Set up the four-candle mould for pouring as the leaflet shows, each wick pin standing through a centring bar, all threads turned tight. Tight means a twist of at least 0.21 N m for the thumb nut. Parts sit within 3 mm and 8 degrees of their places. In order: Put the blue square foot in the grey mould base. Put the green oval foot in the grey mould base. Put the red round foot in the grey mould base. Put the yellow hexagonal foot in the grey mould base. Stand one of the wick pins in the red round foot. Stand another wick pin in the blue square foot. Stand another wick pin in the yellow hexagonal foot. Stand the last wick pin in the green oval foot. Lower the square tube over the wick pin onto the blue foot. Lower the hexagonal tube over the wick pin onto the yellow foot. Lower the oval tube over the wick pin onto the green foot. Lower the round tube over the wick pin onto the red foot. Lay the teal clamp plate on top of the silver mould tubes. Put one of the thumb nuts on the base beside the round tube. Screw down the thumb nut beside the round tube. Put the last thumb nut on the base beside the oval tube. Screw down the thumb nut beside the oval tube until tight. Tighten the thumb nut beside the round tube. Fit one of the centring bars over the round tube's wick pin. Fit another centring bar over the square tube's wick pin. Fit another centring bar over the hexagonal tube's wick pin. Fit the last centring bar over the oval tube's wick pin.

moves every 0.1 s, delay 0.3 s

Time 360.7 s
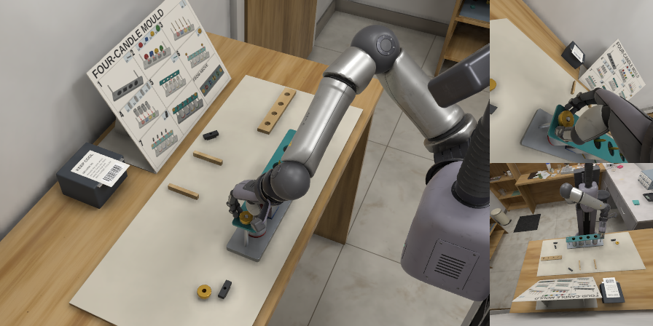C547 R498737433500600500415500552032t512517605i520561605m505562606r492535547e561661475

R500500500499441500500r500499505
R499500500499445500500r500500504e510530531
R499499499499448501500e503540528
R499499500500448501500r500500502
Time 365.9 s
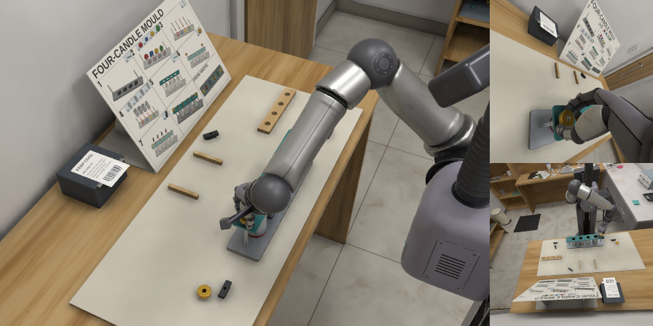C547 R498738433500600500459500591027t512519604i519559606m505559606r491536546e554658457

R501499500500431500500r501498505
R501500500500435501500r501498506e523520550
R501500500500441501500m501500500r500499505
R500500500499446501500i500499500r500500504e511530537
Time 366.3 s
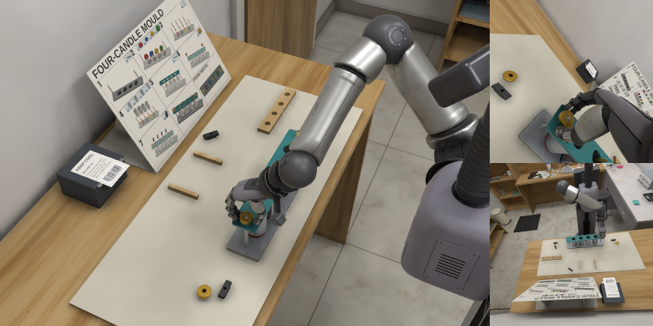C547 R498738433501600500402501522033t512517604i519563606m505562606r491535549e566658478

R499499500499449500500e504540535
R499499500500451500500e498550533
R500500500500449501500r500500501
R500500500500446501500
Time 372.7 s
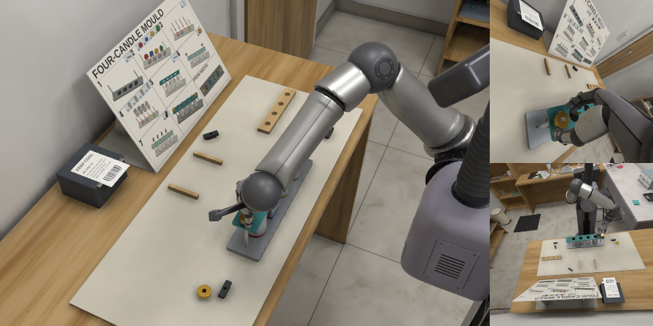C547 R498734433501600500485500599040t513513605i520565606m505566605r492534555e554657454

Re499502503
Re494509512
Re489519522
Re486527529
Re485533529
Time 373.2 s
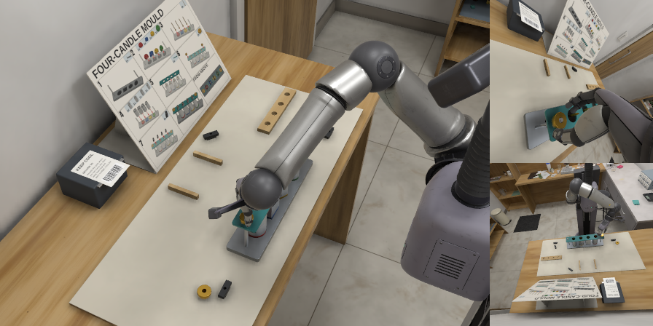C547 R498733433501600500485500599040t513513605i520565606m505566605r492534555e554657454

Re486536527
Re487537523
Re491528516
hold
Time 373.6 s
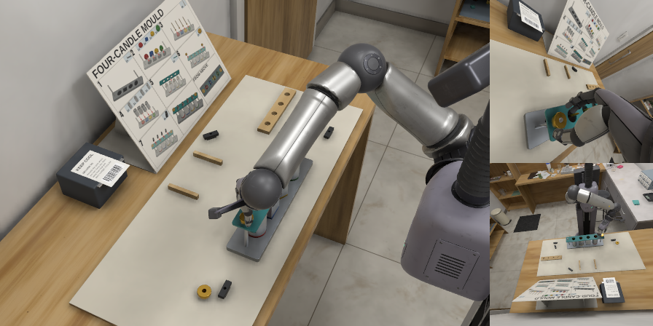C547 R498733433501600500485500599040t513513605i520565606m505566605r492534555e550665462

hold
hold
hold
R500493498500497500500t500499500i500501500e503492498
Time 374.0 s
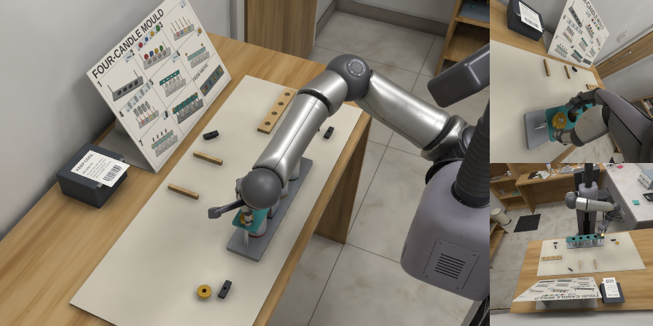C547 R498733433501600500485500599040t513513605i520565606m505566605r492534555e547675468

R498487496500493500500e507483495
R495490491500485501500e509478492
R492500487500476500500e507483493
R488510482500465500500i500501500e504493499
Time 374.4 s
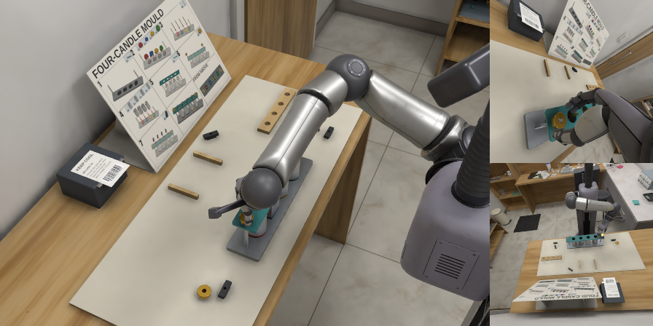C547 R498732433501600500484500599041t513512605i520565606m505566605r492534555e547675468

R485516479500457500500e501502505
R482519476500451500500e499508510
R482520475500449501500e498512513
R482521474500448501500e498515514
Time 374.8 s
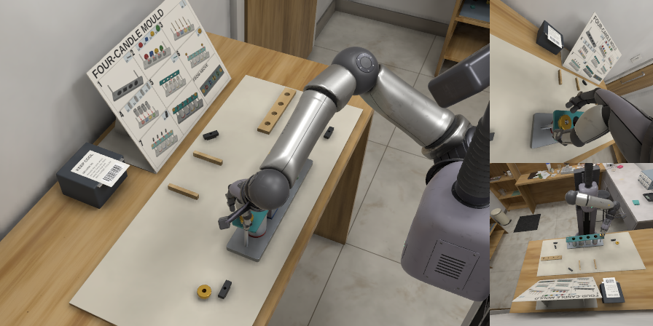C547 R495732429501600500455500589042t512512605i520566606m505566605r492534555e549669466

R482521473499448501500e498518515
R481521474499447500500e497521515
R481520474499447500500e495524513
R481520474500448500500e494526510
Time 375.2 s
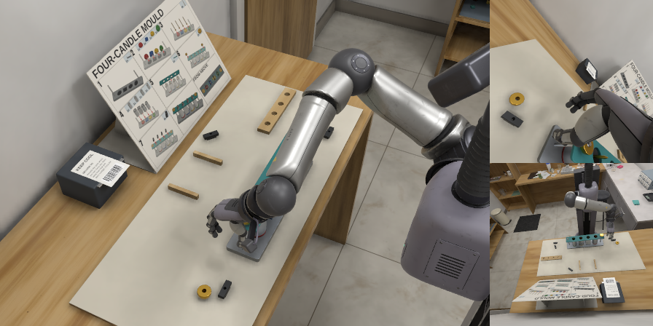C547 R488740419500600501409500541042t513512605i520567606m505566605r492534555e549674471

R482520475500449501500e492529506
R484518477499454501500
R486516480499461501500
R490517486499473501500
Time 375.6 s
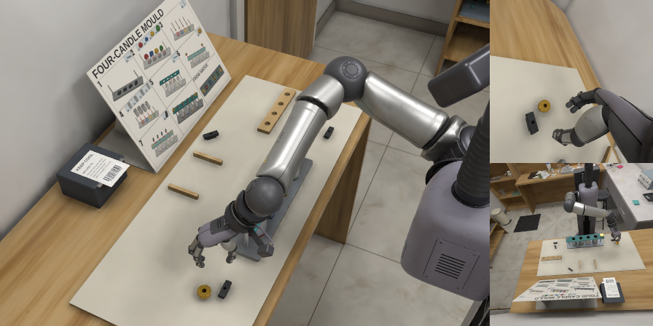C547 R481747410501600501402501480042t513512605i520567606m505566605r492534555e546682474

R494519491499484501500
R497515496499492500500
R499508498500497500500
hold
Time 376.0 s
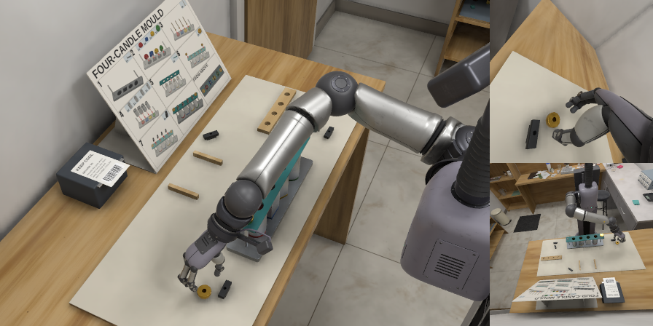C547 R477754405500600500416500446042t513512605i520567606m505566605r492534555e544690473

hold
hold
R501506500
R501512500
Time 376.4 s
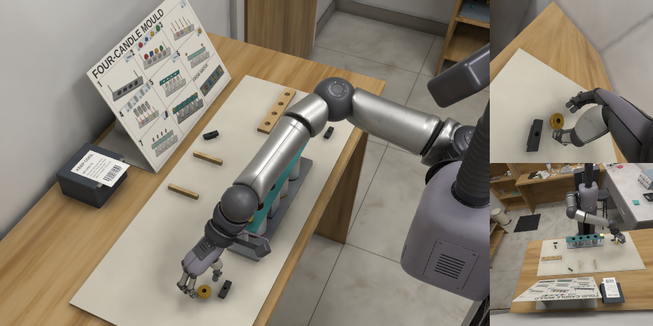C547 R477756405500600500417500444042t513512605i520567606m505566605r492534555e543692473

R501517500e498511500
R500516500
R500511500
hold
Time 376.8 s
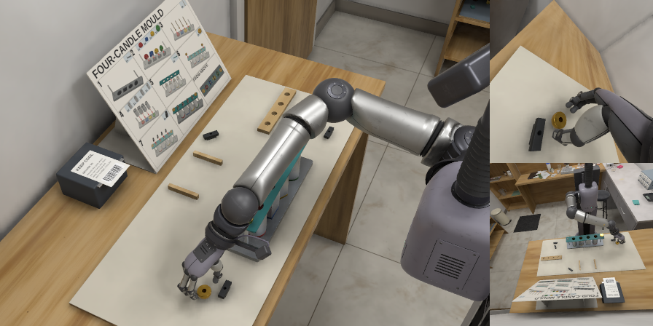C547 R477758405500600500417500444042t513512605i520567606m505566605r492534555e543692473

hold
hold
Rt500504500i500495500m500496500
Rt500512500i500488500m500488500
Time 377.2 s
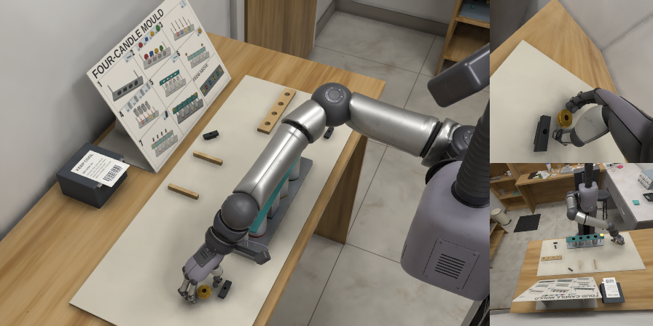C547 R477762405500600500417500444042t513512605i520567606m505566605r492534555e542695472

Rt500512500i500487500
Rt500512500i500493500m500489500
Rt500501499m500499499
Rt501511497i499494498m499496498r500500499
Rt502520493i498489496m499491495r500500497
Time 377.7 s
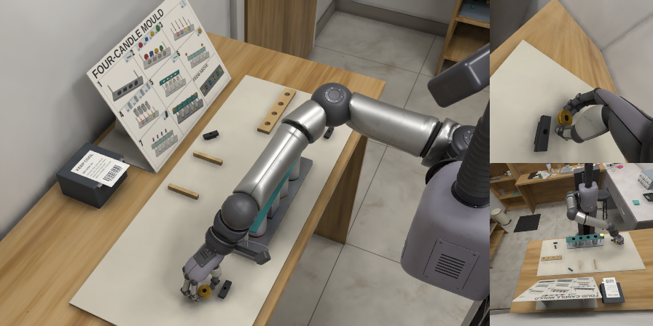C547 R477762405500600500417500444025t512520605i520557606m506557606r492534555e542695472

Rt503526490i498487495m499488495
R501497500t503525491
R502487501500499500500t503525491i498486495m500488495r500500498
R504474505500498500500r500500498
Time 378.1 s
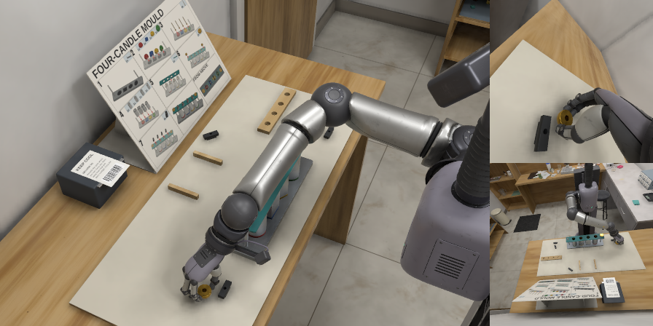C547 R477762405500600500417500444022t512521604i520556605m505556605r492534553e542695472

R510461516500494500500i497486496r500500498
R516452528500489500500e523484534
R522446539500485500500m500488496r500500498e530489543
R526444545500483500500
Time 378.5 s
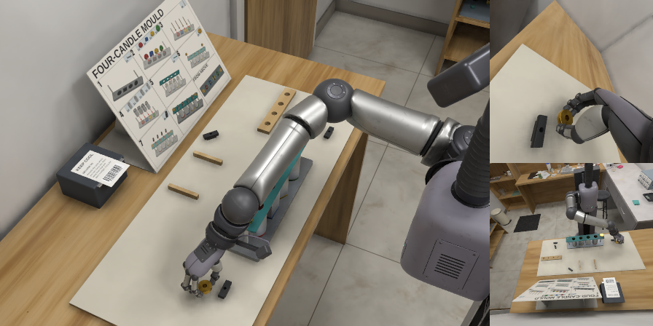C547 R478755407500600500419500442022t512522604i521556605m505556605r492534550e544692475

R529446550500481500500
R531451553500479500500i498485495r500501498
R534463558500477499500e539510538
R536476563500475499500
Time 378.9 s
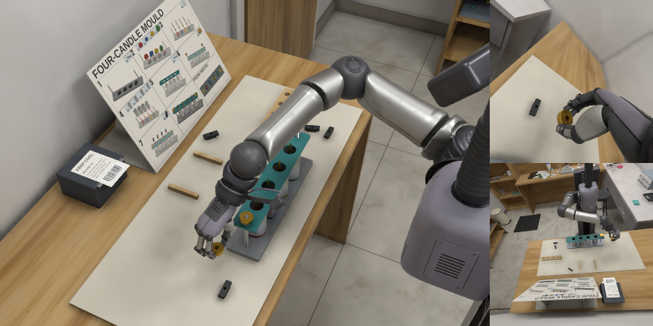C547 R485739419499600500429500430022t512522604i520556606m505556605r492534549e552689486

R538489567500474499500
R539496569500473499500
R539499568500473499500
R539499568500473499500e535514518
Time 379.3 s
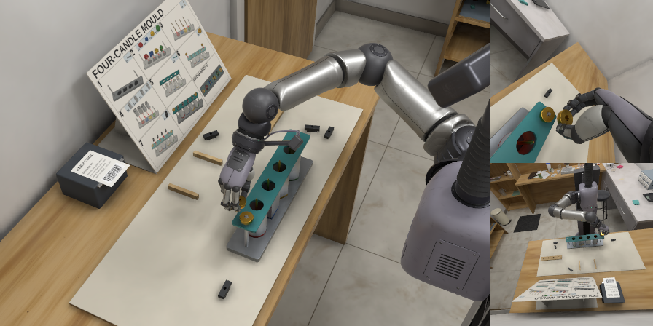C547 R496727439499600500450500413022t512522604i520556606m505556605r492535547e566690499

R539500568500474500500e533513515
R539500569500474500500e527509511
R539500568501474499500e523505508
R537500565501474499500e520505506
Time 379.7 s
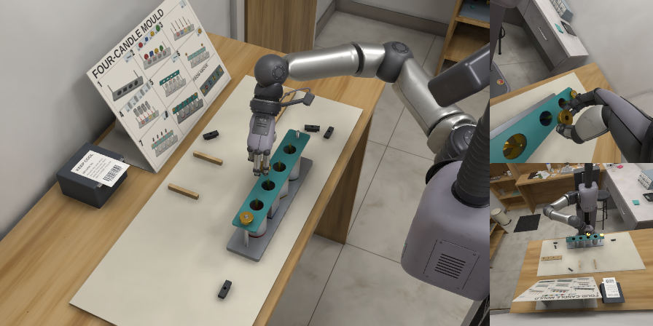C547 R511727466499600500483499401022t512522604i520556606m505556605r492535547e582696509

R533500557501477499500
R528502547500481499500
R519508533500487499500
R512514520501492499500
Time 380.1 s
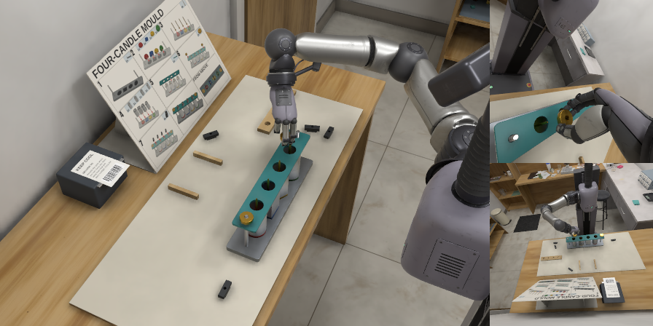C547 R523727486499600500509500400022t512522604i520556606m505556605r492535547e589698511

R505512509
hold
hold
hold
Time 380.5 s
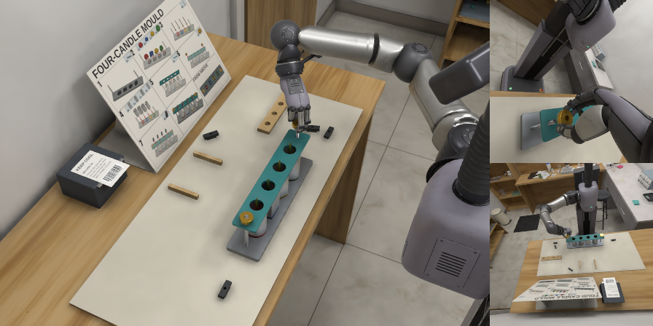C547 R529730497500600499524500403022t512522604i520556606m505556605r492535547e592699512

R500505498
R500511498
R500515498
R500515498
R500510498
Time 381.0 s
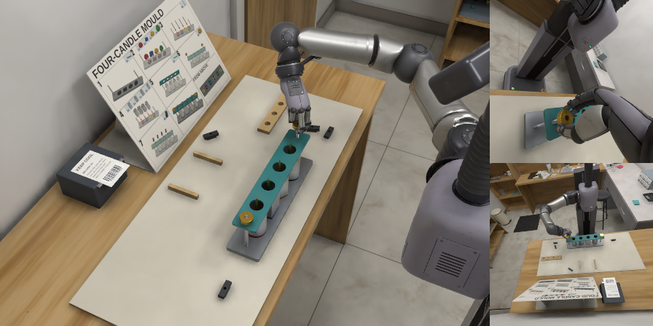C547 R529731497500600500525500403022t512522604i520556606m505556605r492535547e592699512

hold
hold
R500501499500524500500
R500501499500547500500
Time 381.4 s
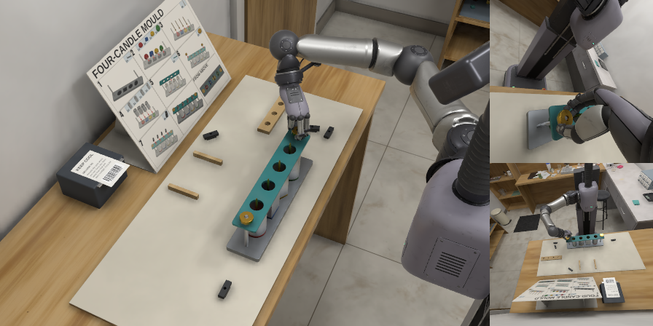C547 R529736497500600500525500403022t513521604i520556605m505556605r492535547e593700512

R500501499500566500500t502525491r500501500
R500501499500571500500
R500501499500573500500
R500501499499573501500
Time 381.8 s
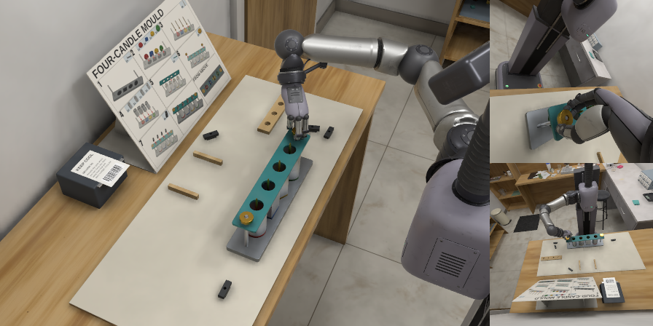C547 R529736497500600501503501400022t512521604i520555605m505556605r492535547e598700513

R500501499499571501500
R500501499499570501500
R500501499500569501500
R500501499500568501500
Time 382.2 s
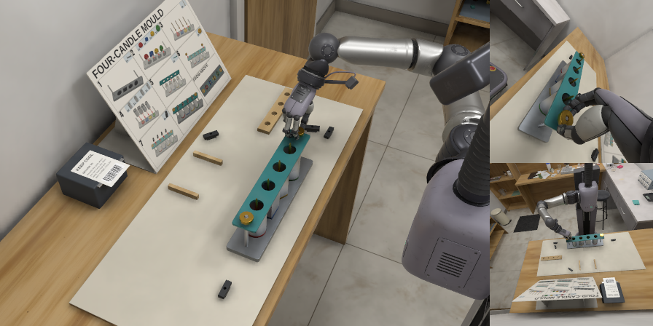C547 R529737497501600501427502431022t511521604i520555605m505556605r492536547e617700513

R500501499500569501500t507525492m500487495
R500501499500571501500e469498507
R500501499500573501500
R500501499501569501500
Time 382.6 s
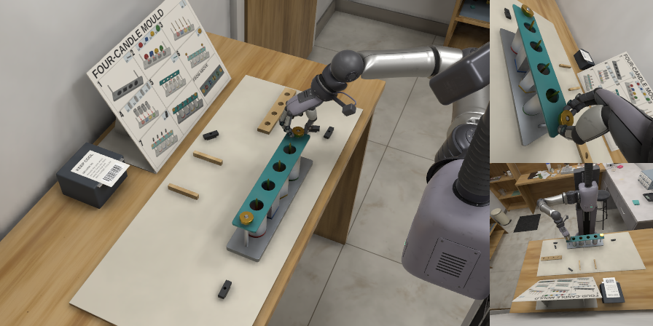C547 R529737497501600500401501515021t509522604i520555605m505557605r492536547e624701511

R500501499501549501500
R500501498501526500500
hold
hold
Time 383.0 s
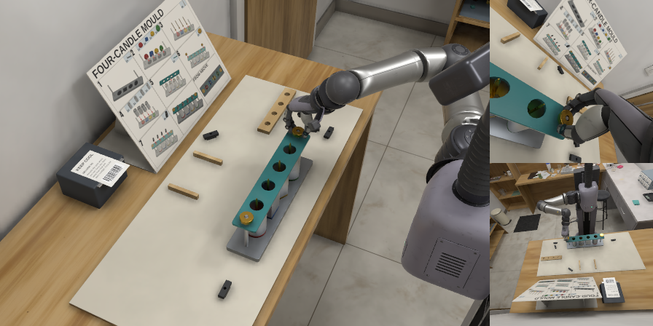C547 R529737497500600499443500582022t511521604i520555605m506556605r492536547e608699513

hold
Rt505519494i498489497m499490496
R500501498500495500500t502507499i499496499m500496499
R500501498500477500500t500499500i500501500m500501500
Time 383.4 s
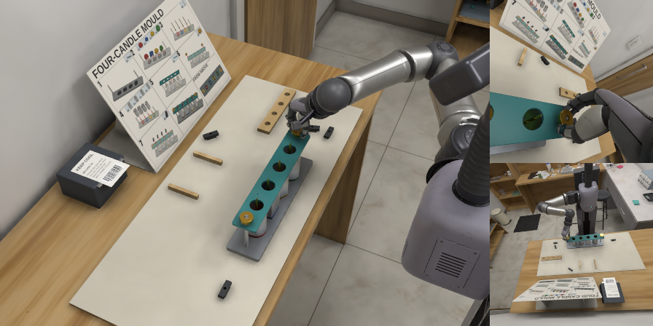C547 R529737497500600500455500589022t511522604i520555605m506556605r492536547e606698513

R500501498500456499500t500498500i500502500m501502500
R500501498500440499500t500497500i500503500m500503500
R501500499500434500500t500496500i500503500m500503500
R501498499499433501500i500504500m500504500r500499504
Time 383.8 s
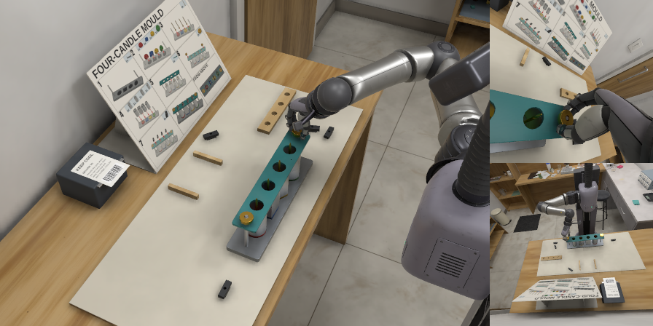C547 R529737497500600500449500586024t511520605i520556606m505558605r492536547e608699513

R500498500499433502500t501498500r500498505
R499497500499433502500m500501500r500498506
R499498501500433502500t501500500i499500500m500499500r500499504
R499498500500433501500r500500503
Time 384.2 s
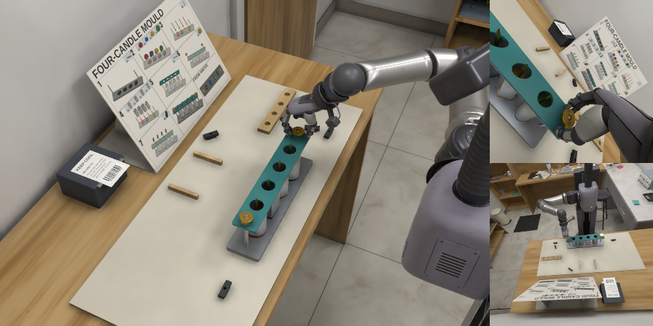C547 R530737497502600500405502530032t511517605i521560606m506562605r492536548e623701511

R499498500500433501500r500500502
R499498499499433501500e456500507
R499498499499433501500
R499499498499433500500
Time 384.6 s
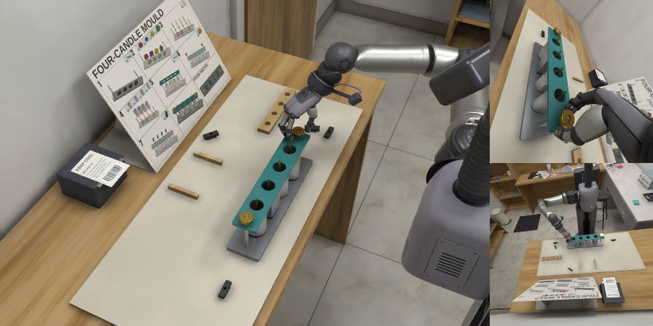C547 R530737497501600501412501453034t512516604i520562606m506562605r492534554e622701512

R499499499500436500500e446502499
R499499499500455500500
R500499499500476500500
hold
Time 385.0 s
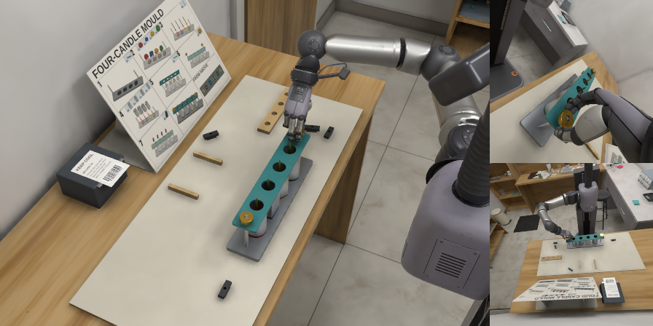C547 R529737497500600500481500402033t512516604i520562606m506562605r492534555e601700513

R501499499
hold
Rt500504500i500495500m500495500
R500499499500501500500t500505500i500494500
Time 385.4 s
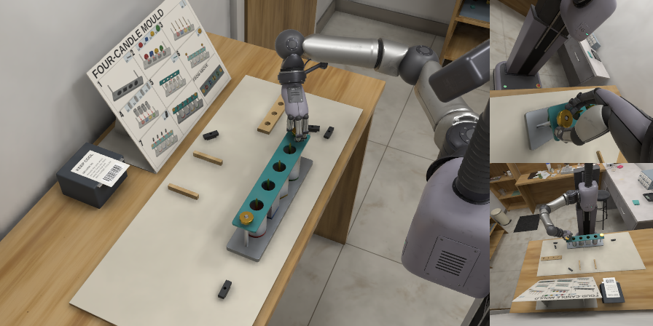C547 R529736497500600499511499401033t512516604i520562606m506562605r492534555e596701513

R501499499500506500500t500505500m500495500
R501499499500524500500t500501500m500499500
R501500499501545500500t501509498i500495498m499496498r500500499
R500500499501561500500t502518495i499491497m499492496r500500497
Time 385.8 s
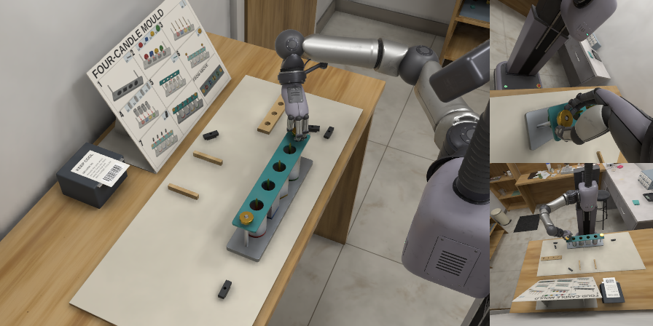C547 R529736497500600500511500401027t512518605i520558606m506558605r492534555e596701513

R500499499500567500500t503519494i499491497m499491496
R500499499500568501500t503518495i498490497m500491497
R500499499500568501500r500500498
R500499498500567501500r500500498
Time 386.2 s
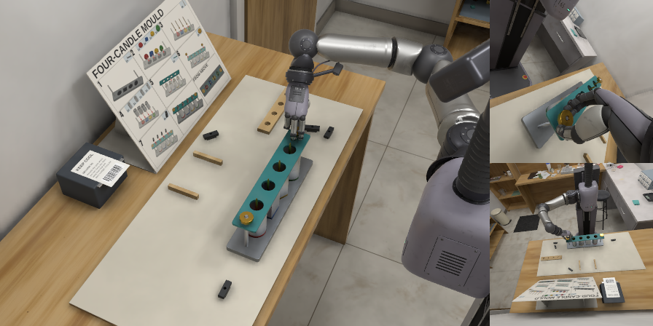C547 R529737497500600501469501405023t512521604i520556605m505557605r492534554e606700513

R500499498499565501500t503516495r500500498
R500499498500564501500t503515496i499491498m500492498r500500498
R499499499500564501500t503514496r500500498
R499499499501565501500t503513497r500501498
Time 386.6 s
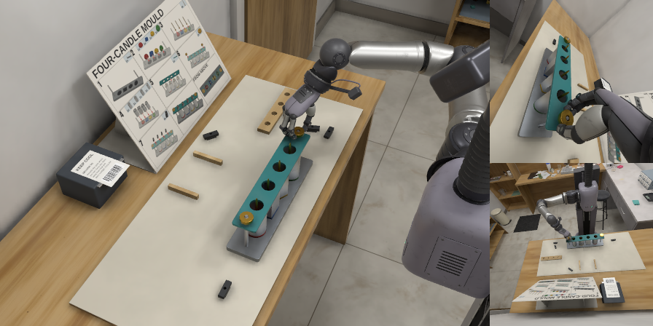C547 R529737497501600501410501456022t512521604i520556605m505557605r492534551e622700511

R499499499501567501500t503512497i499492498m500492497
R499499499501568501500t503511497m500493497r500501499e453498508
R499499499501565501500t503510498i498493498m500494498r500501499
R499499499501547500500
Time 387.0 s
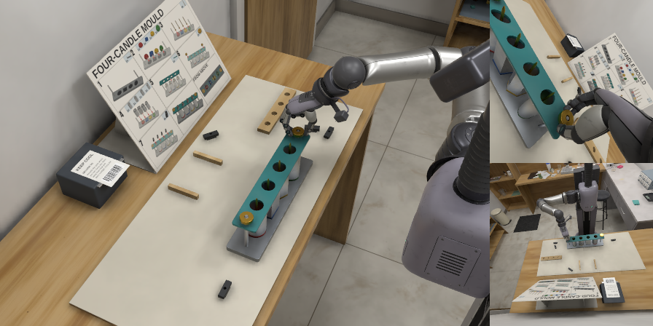C547 R529737497501600500404501530022t511521604i520556605m505557605r492534549e624700511

R500498499501525500500r500501499
Rt504511498i499494499
Rt504512497
R500499498t503510498i499494499m500496499
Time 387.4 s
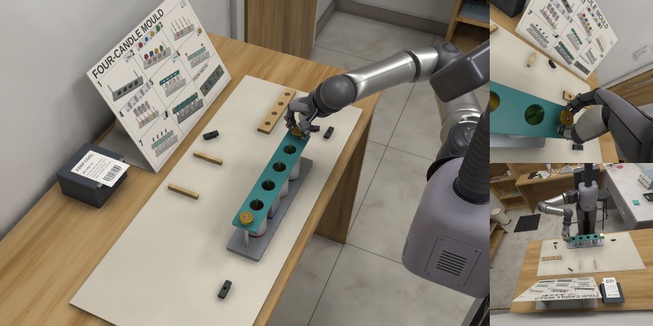C547 R529737497500600499452500588023t511520604i520556605m505557605r492536547e607699513

Rt502507499i499495499m500497499
R499499498500497500500t501505499i499496499m500497499
R500499498500478500500t501502500i500499500m500499500
R500499498500457500500t500499500i500501500m500501500
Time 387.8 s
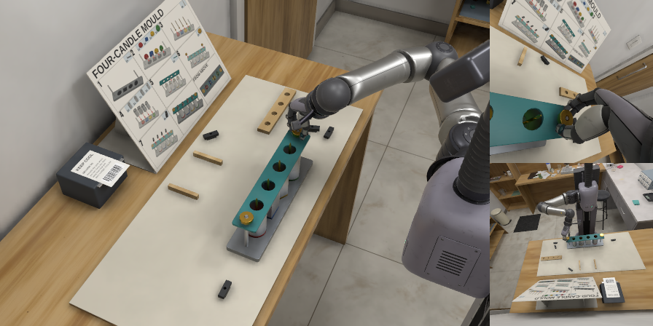C547 R529737497500600500456500590023t513521604i520556606m505557605r492536547e606699513

R500499498500440500500t500498500i500502500m500502500
R500500498500434500500t500497500i500503500m500503500
R500499499500433501500t500496500i500504500m500503500
R501499500500433501500t500498500
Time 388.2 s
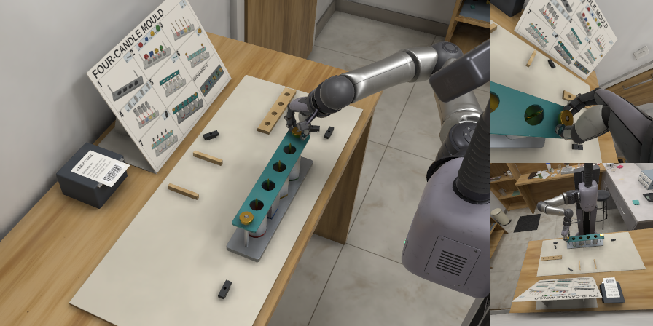C547 R529737497500600499431501572026t513519605i520558606m505558606r492536547e616699513

R500498501500433501500
R500499501500433501500i500501500r500499504
R499499500499433501500r500498505
R499499499499433501500r500498506
